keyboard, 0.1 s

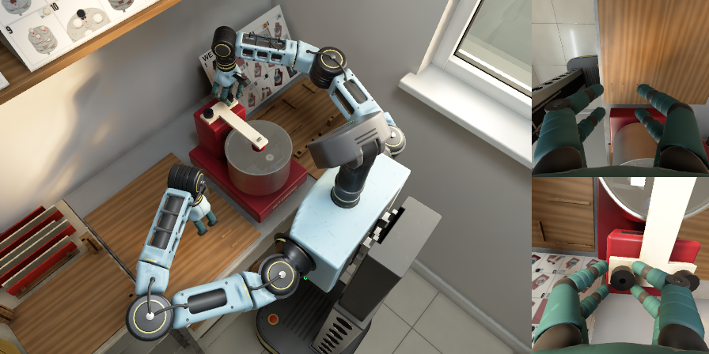R -112 1032 943, 0 100 0, -62 0 -78, 29, tips 19 -22 131, 19 23 131, -19 22 131, -19 -23 131. L -177 1042 494, 0 100 0, -72 0 70, 43, tips 19 30 131, 19 -29 131, -19 -29 131, -19 29 131. Base. Camera 1311, 1 85 52, 100 -1 0

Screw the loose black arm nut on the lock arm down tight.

R> f1 q13 x7 thumb 0 5 0 index 0 -5 0 middle 0 -4 0 ring 0 5 0 L> x1
